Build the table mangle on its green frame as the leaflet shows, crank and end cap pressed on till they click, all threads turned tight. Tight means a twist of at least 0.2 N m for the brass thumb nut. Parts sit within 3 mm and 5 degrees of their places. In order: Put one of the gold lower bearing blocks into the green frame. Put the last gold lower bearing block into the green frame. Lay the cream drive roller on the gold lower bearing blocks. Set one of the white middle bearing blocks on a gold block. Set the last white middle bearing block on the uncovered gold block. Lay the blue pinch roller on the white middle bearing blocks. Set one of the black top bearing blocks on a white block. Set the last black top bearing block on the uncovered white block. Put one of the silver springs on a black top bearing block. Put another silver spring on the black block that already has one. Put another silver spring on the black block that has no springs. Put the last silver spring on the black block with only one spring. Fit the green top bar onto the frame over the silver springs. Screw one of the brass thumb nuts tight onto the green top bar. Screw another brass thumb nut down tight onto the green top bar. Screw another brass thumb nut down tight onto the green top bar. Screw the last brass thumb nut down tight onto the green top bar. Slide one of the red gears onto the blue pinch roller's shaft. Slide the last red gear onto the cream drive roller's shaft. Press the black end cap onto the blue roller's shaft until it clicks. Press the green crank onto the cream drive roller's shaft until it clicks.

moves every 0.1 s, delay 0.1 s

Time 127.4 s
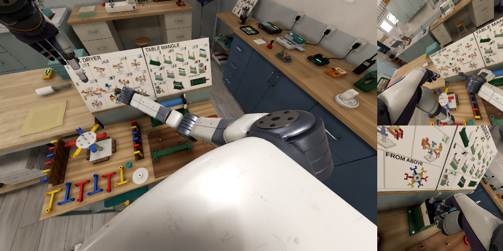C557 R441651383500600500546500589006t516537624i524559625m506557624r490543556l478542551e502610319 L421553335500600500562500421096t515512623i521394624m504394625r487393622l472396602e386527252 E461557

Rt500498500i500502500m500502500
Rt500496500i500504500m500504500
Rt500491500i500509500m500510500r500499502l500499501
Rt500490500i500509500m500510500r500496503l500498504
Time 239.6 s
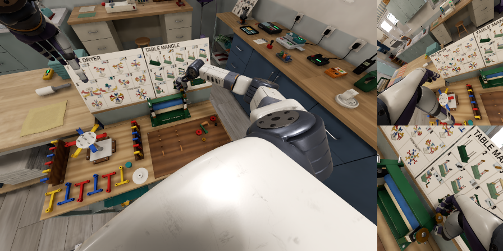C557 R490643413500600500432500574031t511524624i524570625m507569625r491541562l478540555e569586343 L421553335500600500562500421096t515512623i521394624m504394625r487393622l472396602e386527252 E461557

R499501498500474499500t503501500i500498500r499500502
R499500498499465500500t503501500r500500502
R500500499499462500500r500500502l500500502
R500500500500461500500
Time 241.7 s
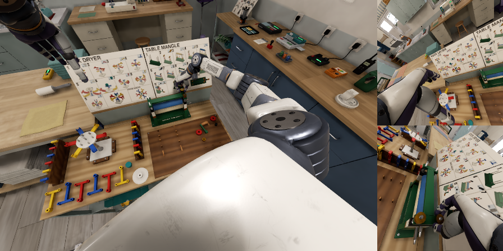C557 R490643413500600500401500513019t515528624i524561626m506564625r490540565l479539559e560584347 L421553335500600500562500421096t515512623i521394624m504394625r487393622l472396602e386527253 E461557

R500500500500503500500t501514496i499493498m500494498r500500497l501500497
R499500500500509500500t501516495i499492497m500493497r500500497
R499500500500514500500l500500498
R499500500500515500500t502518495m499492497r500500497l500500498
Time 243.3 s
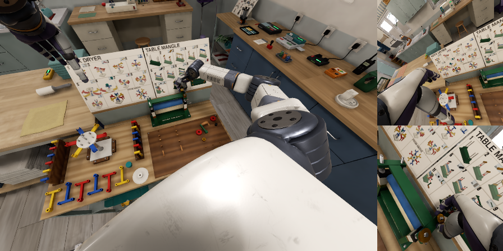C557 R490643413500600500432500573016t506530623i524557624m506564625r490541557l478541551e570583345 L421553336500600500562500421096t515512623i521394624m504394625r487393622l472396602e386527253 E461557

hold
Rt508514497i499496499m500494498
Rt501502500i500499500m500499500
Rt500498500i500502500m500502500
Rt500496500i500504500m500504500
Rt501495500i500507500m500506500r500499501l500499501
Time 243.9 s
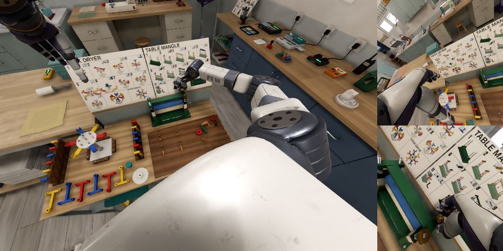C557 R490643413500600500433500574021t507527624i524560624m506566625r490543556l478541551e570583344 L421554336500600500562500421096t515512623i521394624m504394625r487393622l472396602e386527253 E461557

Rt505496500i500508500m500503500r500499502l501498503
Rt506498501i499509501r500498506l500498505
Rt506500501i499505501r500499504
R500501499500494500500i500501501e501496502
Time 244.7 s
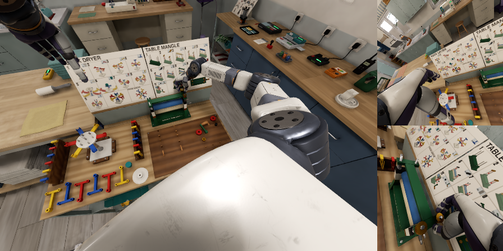C557 R490643413501600500412501548029t515525624i524569625m506569625r490539563l479539557e569582345 L421553336500600500562500421096t515512623i521394624m504394625r487393622l472396602e386527253 E461557

R500499501500467501500r500501501
R499499500500482501500r500501501
Rr500501501l500500501
hold
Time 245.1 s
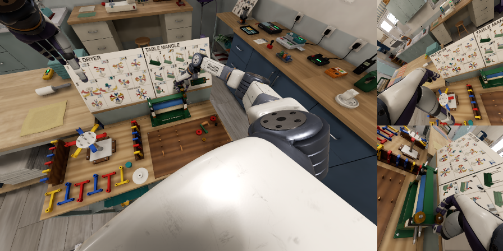C557 R490643413500600500401500513029t515525624i524569625m506569625r490540565l479539559e561583347 L421553335500600500562500421096t515512623i521394624m504394625r487393622l472396602e386527252 E461557

hold
hold
R500501500t500505500i500496500m500495500
Rt500506500i500495501m500496500
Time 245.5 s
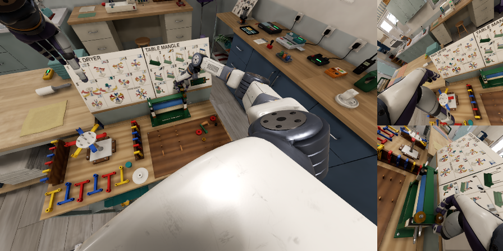C557 R490643413500600500401500513029t515525624i524569625m506569625r490540566l478539560e561583347 L421553336500600500562500421096t515512623i521394624m504394625r487393622l472396602e386527253 E461557

Rt500512497i499495499m500495498r500500499l500500499
Rt499500500i500495500m500495500r500500501l501500500
Ri500494500
Rt501510498i500494499m500495499r499500500l500500499
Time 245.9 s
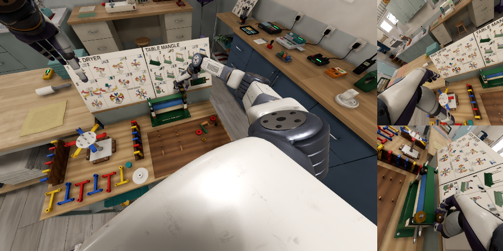C557 R490643413500600500401500513021t515528624i524564625m506564625r490540566l479539559e561583347 L421553335500600500562500421096t515512623i521394624m504394625r487393622l472396602e386527252 E461557

Rt503524492i498490496m500491495r500500497l500500498
Rt504534486i498487494m500487493l500500497
R500500500500501500500r500500497
R500500500500505500500t504529489i498487496r500500497l501501497
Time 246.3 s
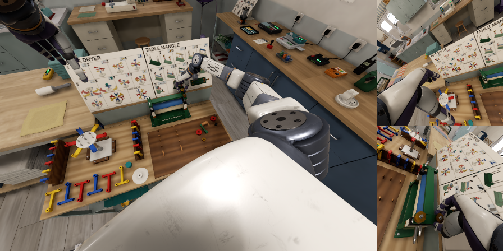C557 R490643413500600500401500513017t515531624i524561625m506564625r490540563l479539557e561583347 L421553335500600500562500421096t515512623i521394624m504394625r487393622l472396602e386527252 E461557

R499499500500511500500t505531487i497486495m499483492r500500497
R499500500500514499500r500500497l501501498
R499500500500514500500r500500497l500500498
R500500501500509500500t508532487i497487495l500500498
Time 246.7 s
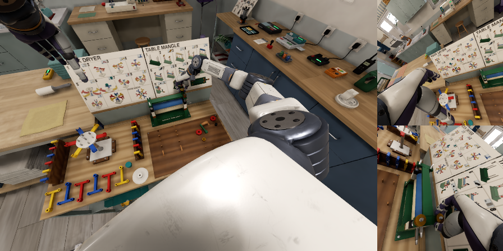C557 R490643413500600500404500528017t512530624i524560625m507565625r490540560l479540554e564583347 L421553336500600500562500421096t515512623i521394624m504394625r487393622l472396602e386527253 E461557

R500500501t510532487r500501497l500500498
hold
hold
R500500502500507499500t510532486r499501499l500501499
R500500502500512500500
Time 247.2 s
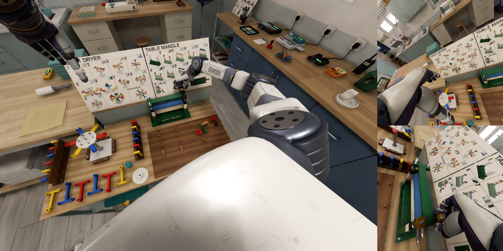C557 R490643413500600500406500533017t513530624i524560625m507565625r491541557l479540552e566583346 L421553336500600500562500421096t515512623i521394624m504394625r487393622l472396602e386527253 E461557

R500500503500515500500e507494500
R501500503500515500500t509532486i498489496m498481491r500502499l500501499
R501500503500515500500t506532487i497487495m498483493
R501500503500515500500
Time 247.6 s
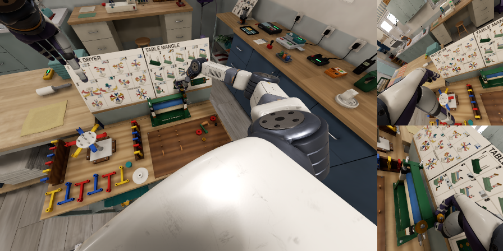C557 R490643413500600500413500549017t512530624i524559625m508566626r490542556l478541551e569581346 L421553336500600500562500421096t515512623i521394624m504394625r487393622l472396602e386527253 E461557

hold
R502500504500504499500
hold
hold
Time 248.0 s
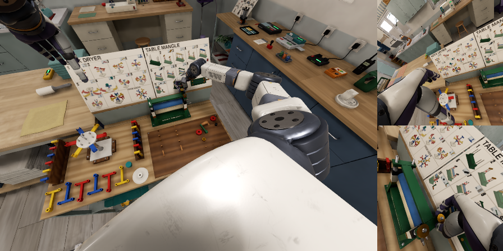C557 R490643413500600500420500560016t508531624i523558624m507566626r490543556l478542551e570581346 L421553336500600500562500421096t515512623i521394624m504394625r487393622l472396602e386527253 E461557

R502499505501508500500
R503500505501515500500
R503500505500518500500
R503499505500518499500
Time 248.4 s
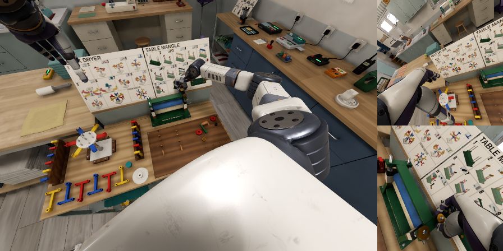C557 R490643413500600500429500570015t506531623i523558624m507565626r490543556l478542551e571581345 L421553336500600500562500421096t515512623i521394624m504394625r487393622l472396602e386527253 E461557

R503499505500512499500
R504499505500506500500t516531488i498490496
hold
Rt518531488
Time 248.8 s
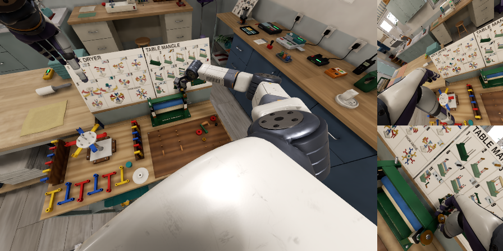C557 R490643412500600499438500579014t503532623i523556624m507565626r490543556l478542551e571582345 L421553336500600500562500421096t515512623i521394624m504394625r487393622l472396602e386527253 E461557

Rt514524492i498493497m498488495
Rt505508498i499498499m499496498
Rt500499500i500501500m500501500
Rt500497500i500503500m501503500
Rt500495500i500505500m501505500
Rt505493501i500509501m500506500r500498504l500498504
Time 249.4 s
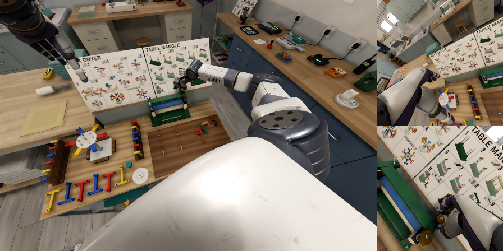C557 R490643413500600500439500579019t503529623i524559624m507567626r490543556l478542551e570581345 L421553336500600500562500421096t515512623i521394624m504394625r487393622l472396602e386527253 E461557

Rt509495501i500509501m499501500l500499503
Rt509498501i500508501r500498507l501498506
R500498500t506501501i500503501r500500504
R500487500t504502500r500500504l500500503
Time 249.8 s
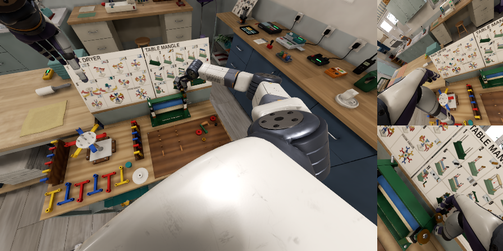C557 R490643413500600500439500580031t511524624i524570625m507569626r490541561l478540555e570581345 L421553335500600500562500421096t515512623i521394624m504394625r487393622l472396602e386527252 E461557

R500474498t504502500i500498500r500500502l500500502
R505464490500498500500r500500502l500500502
R511461480500495500500r500500502
R518468470500493500500
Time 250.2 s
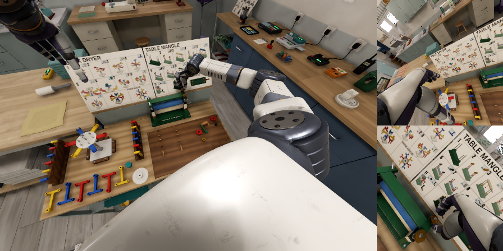C557 R492631411500600500438500578028t515525624i524568626m507569625r490541564l478540558e577575344 L421553335500600500562500421096t515512623i521394624m504394625r487393622l472396602e386527252 E461557

R521483463500492500500r500499501
R521506461499493500500
R519525464499493500500
R518536465499493500500
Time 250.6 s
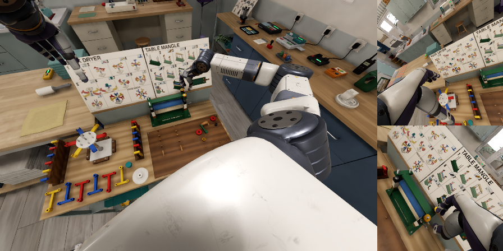C557 R499626398500600501431499572028t515526624i524568626m507569625r490540566l478540559e587570340 L421553336500600500561500421096t515512623i521394624m504394625r487393622l472396602e385527253 E461557

R518538466500494500500
R518538466500494500500
R519538465499494500500
R519537465499494500500
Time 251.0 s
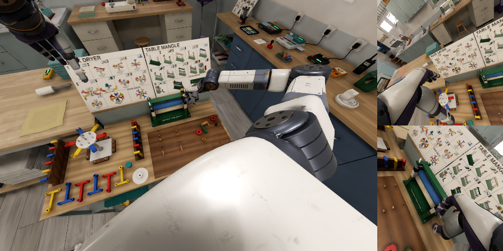C557 R507644381500600501424500565028t515526624i524568626m507569625r490540566l478540559e597566333 L421553335500600500562500421096t515512623i521394624m504394625r487393622l472396602e386527252 E461557

R519537466500494500500
R518537467500493500500
R518538466500493500500
R518537466500494500500
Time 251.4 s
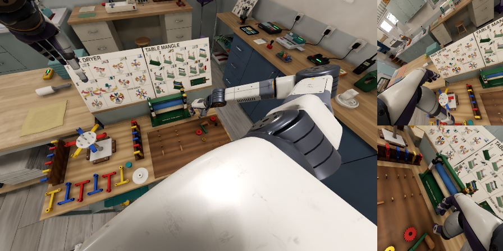C557 R514657369500600500419500558028t515526624i524568626m507569625r490540566l478540559e600566331 L421553336500600500562500421096t515512623i521394624m504394625r487393622l472396602e386527253 E461557

R518536466499494500500
R518536467499494500500
R517535468500494500500
R514528474500496500500
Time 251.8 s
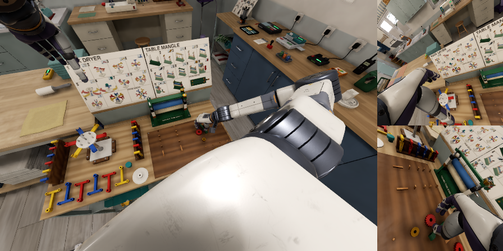C557 R521673354500600500414500551028t515526624i524568626m507569625r490540566l478540559e602570327 L421553335500600500562500421096t515512623i521394624m504394625r487393622l472396602e386527252 E461557

R511520482500497500500
R505511491e500504498
R502504497e499500501
hold
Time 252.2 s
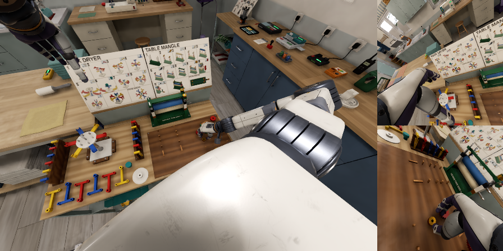C557 R526682346500600500411500546028t515526624i524568626m507569625r490540566l478540559e603574324 L421553336500600500562500421096t515512623i521394624m504394625r487393622l472396602e386527253 E461557

hold
R500510500t500496500i500504500m500504500
R500520501
R500524501
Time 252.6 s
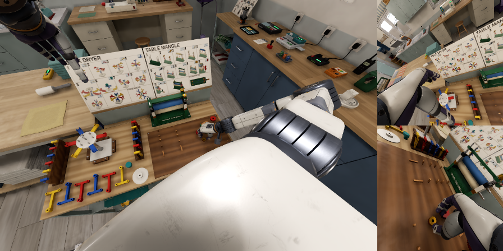C557 R526683346500600500411500547029t515525624i524569626m507569626r490540566l478540559e603575323 L421553335500600500562500421096t515512623i521394624m504394625r487393622l472396602e386527252 E461557

R500520501
R500513500
hold
hold
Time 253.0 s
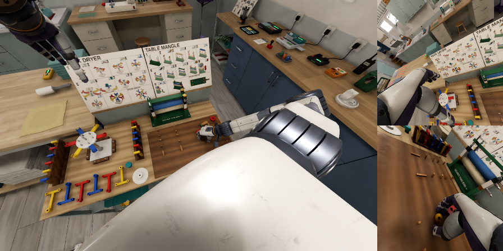C557 R526692346500600500411500546035t515522624i524572626m507572625r490540566l478540559e601583321 L421553335500600500562500421096t515512623i521394624m504394625r487393622l472396602e386527252 E461557

Rt500505500i500495500m500495500
hold
Ri500494500m500495500
Rt500504500i500494500m500495500
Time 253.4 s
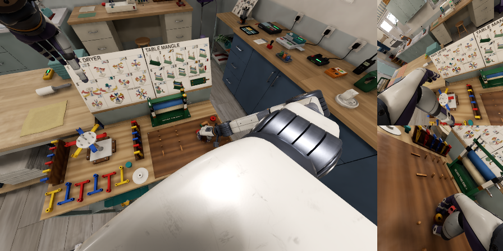C557 R526692346500600500411500547029t515525624i524569626m507569625r490540566l478540559e601583321 L421553335500600500562500421096t515512623i521394624m504394625r487393622l472396602e386527253 E461557

Ri500494500m500495500
Rt500503500i500494500m500495500
Rt500504500i500493500m500494500
Rt499500500i500497499m500499499
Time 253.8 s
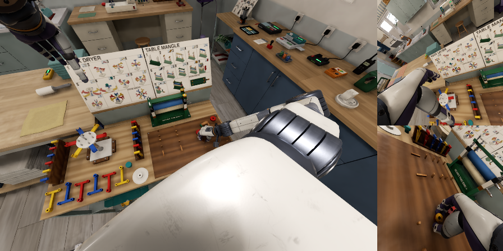C557 R526692346500600500412500547021t515528624i524563626m507564626r490540566l478540559e601583321 L421553336500600500562500421096t515512623i521394624m504394625r487393622l472396602e386527253 E461557

Rt500508498i499495498m499497498r500500499
Rt501516495i498493497m499494497r500500497l501500498
R500499500t503521493i498491497m499491496
R499488501t502517495i499493497m500493497r500500497l501500497
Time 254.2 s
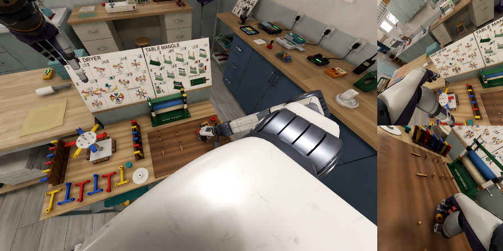C557 R526692346500600500411500547018t515529624i524561625m506562625r490540564l479540558e601583321 L421553336500600500562500421096t515512623i521394624m504394625r487393622l472396602e386527253 E461557

R496475502500498500500t502513497i499493498r500500497
R487467507500496500500l500500498
R477465510500493500500r500500497l500500498
R469468514500490500500m500493498l500500498
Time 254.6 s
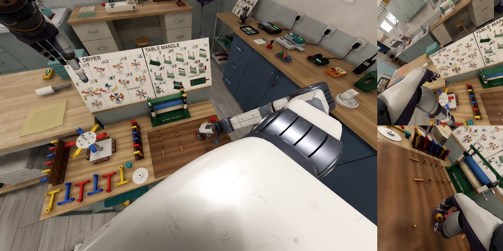C557 R523683347500600500410500544017t515529624i524561625m506562625r490540561l479540556e601576325 L421553336500600500562500421096t515512623i521394624m504394625r487393622l472396602e385527253 E461557

R463472516500488500500r500501497l500501498e484492519
R459473518500487500500e481498518
R457472518499487500500r500501498l500501498
R457471519500487500500
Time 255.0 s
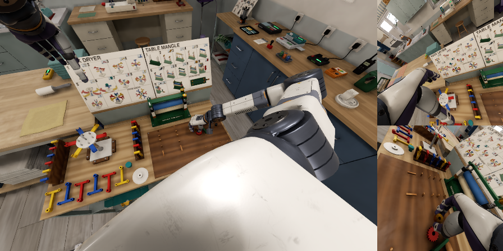C557 R509671354500600500404500529017t515529624i524561625m507562625r490541558l479540553e595571334 L421553335500600500562500421096t515512623i521394624m504394625r487393622l472396602e386527252 E461557

R455471519500486500500r499501498l500501498
R456471518500486500500
R456470518500486500500
R456471518500486500500r500502499
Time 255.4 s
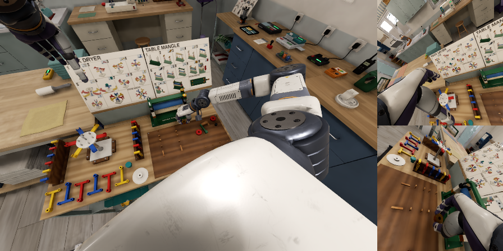C557 R490659362500600500400500510017t515529624i524561625m507562625r490541556l478542551e584571342 L421553335500600500562500421096t515512623i521394624m504394625r487393622l472396602e386527252 E461557

R456472518500486500500t502515496m499493497
R456471519500487501500t502514496
R456471519500487500500t502516495i498492498m499492497
R457471519500487500500t502518494i498491497m500491496e454499513
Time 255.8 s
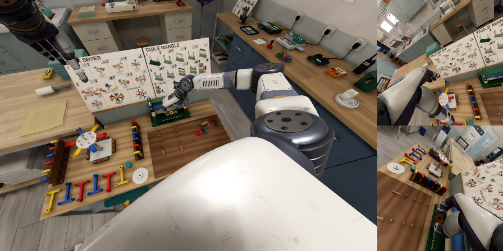C557 R470645371500600500401500487017t515529624i524561625m506562625r490543555l478542551e564574350 L421553335500600500562500421096t515512623i521394624m504394625r487393622l472396602e386527252 E461557

R456471519500486500500t501516495i499492497m500492497e449496512
R455478520501486500500t502517495i499491497
R455486519501486500500t502519494i498490497m499490496
R462496516500489500500
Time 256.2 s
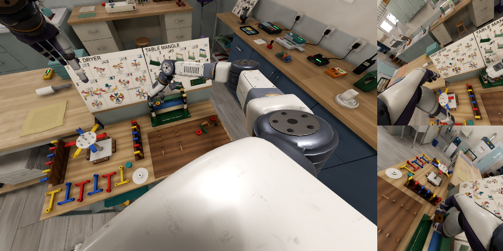C557 R453635378500600500405500469017t515530624i524561625m506562625r490543555l478542551e547574353 L421554335500600500562500421096t515512623i521394624m504394625r487393622l472396602e386527252 E461557

R471503513500492500500
R485506507501496500500
R495502502501498500500t502517495i499491497m500491497
R501500501t501515495i499492497m500492497
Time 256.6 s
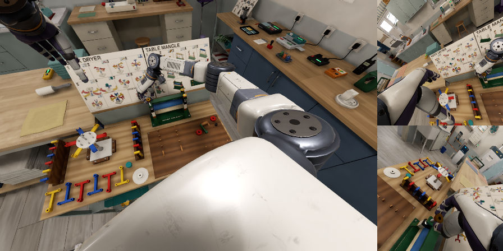C557 R441636384500600500410500457016t515530624i523561626m506562625r490543555l478542551e528575352 L421554335500600500562500421096t515512623i521394624m504394625r487393622l472396602e386527252 E461557

Rt501513496i499493497m500493497
Ri499493498
R499503499
R499506498499500500500
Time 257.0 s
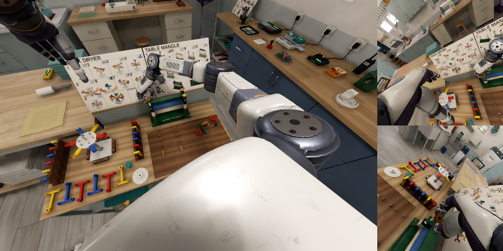C557 R441635384500600500410500457017t515529624i524561625m506562625r490543555l478542551e527575352 L421553335500600500562500421096t515512623i521394624m504394625r487393622l472396602e385527252 E461557

R500507498
R501507500
R501505500
hold
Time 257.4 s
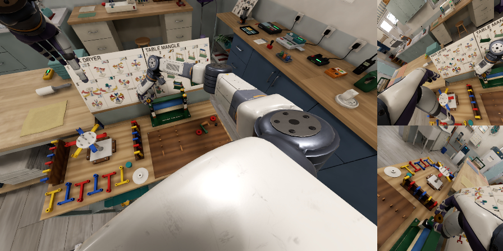C557 R441638383500600499410500457017t515529624i524561626m506562625r490543555l478542551e527576352 L421553335500600500562500421096t515512623i521394624m504394625r487393622l472396602e386527252 E461557

hold
R500505500
R500509500
R500510500
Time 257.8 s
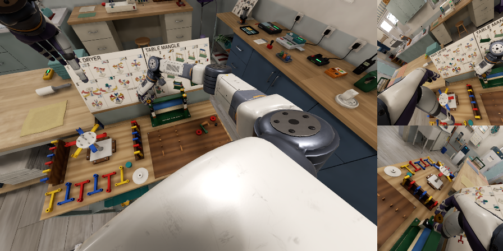C557 R441639383500600499410500457017t515529624i524561626m506562625r490543555l478542551e527577352 L421553335500600500562500421096t515512623i521394624m504394625r487393622l472396602e386527252 E461557

R500507501500502500500
R500504501500515500500e515498503
R500502501501529499500t501515495
R500502501501536500500t501517495i498492497m500493497
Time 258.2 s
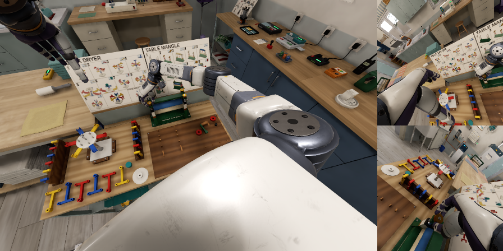C557 R441642383500600499407500464017t515529624i524560626m506562625r490543555l478542551e528578352 L421553336500600500562500421096t515512623i521394624m504394625r487393622l472396602e386527253 E461557

R500502501500537501500t501520494i498491497m500491497
R500502501500535500500
R500502501500534500500e512499501
R500502501500526500500m500491496
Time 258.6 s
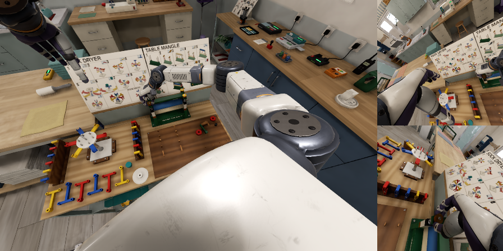C557 R440642383500600499401501515016t514530624i524560625m506562625r490543555l478542551e538574354 L421554336500600500561500421096t515512623i521394624m504394625r487393622l472396602e385527253 E461557

R500501501500513500500
R500501501500504500500
Rt503517495i498493498m499492497
Rt503515496i499494498m499493497
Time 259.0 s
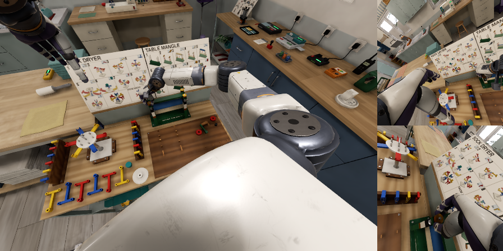C557 R440642383500600499407500538016t514529624i524560625m507562625r490543555l478542551e540575354 L421553336500600500562500421096t515512623i521394624m504394625r487393622l472396602e386527253 E461557

Rt503516495
Rt501508498i500496499m500496499
Rt499500500i499500500m501500500
Rt499498500i500502500m501502500
Rt500496500i500504500m500505500
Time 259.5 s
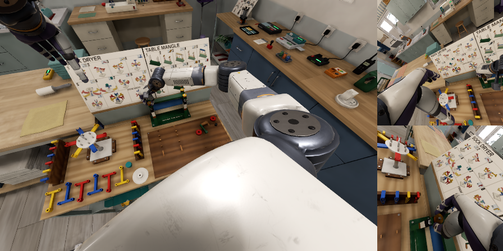C557 R440642383500600499407500538019t514528624i524561626m507563625r490543555l478542551e540575354 L421553336500600500562500421096t515512623i521394624m504394625r487393622l472396602e386527253 E461557

Rt500495500i500509500m500507500r500498502l500499502
R500501500t501495500i500509500r500499503l500499503
Rt501499500i500505500m500502500r500498507l501497504
Rt501501500l501499505
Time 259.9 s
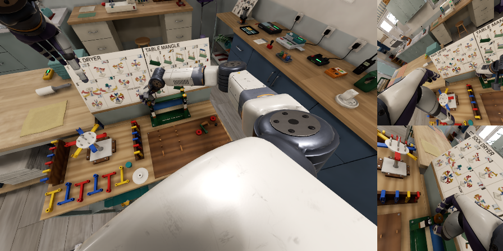C557 R441642383500600499407500538032t515523624i524570626m507570625r490541559l478540554e540575353 L421554335500600500562500421096t515512623i521394624m504394625r487393622l472396602e386527252 E461557

R497499501i500499500r500499503
R494499504r500500502l500500503
R490499501501500499500r500500502
R486500495t500502500l500500502
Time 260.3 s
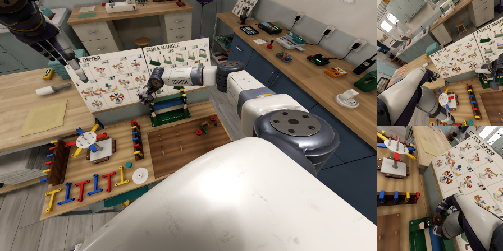C557 R439642384500600499407500538032t515522625i524569626m507569625r490541563l478539557e539575353 L421553336500600500562500421096t515512623i521394624m504394625r487393622l472396602e385527253 E461557

R482500494r500500502
R478500500t501508499r500500502
R481500510500500501500t501512499
R488500519t498514498
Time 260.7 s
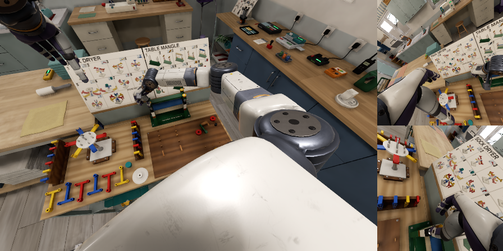C557 R432642383501600500407501538036t518518625i524569626m507569625r490541565l478540559e532576353 L421553336500600500562500421096t515512623i521394624m504394625r487393622l472396602e385527253 E461557

R500500522t496511498
R511501519t496504499
R518501509t499498501
R520500499t500495501
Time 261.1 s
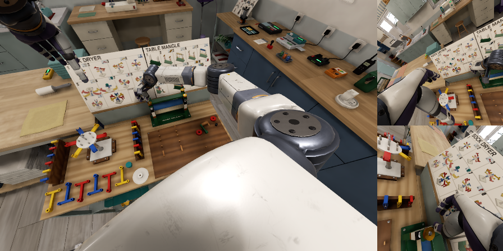C557 R434642390500600500408501538024t515530623i524569626m507569625r490541566l478540559e530576352 L421554335500600500562500421096t515512623i521394624m504394625r487393622l472396602e386527252 E461557

R516499489
R508499483
R498500481t502497500
R488501482
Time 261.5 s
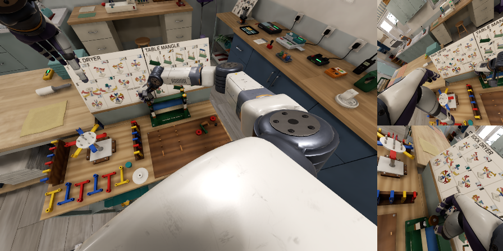C557 R439642386500600500408500538029t511525624i524569626m507569625r490541566l478540559e537576353 L421553335500600500562500421096t515512623i521394624m504394625r487393622l472396602e385527252 E461557

R481501488t507501500
R477500496t508506500
R479499507t508512500
R485500517t503516499
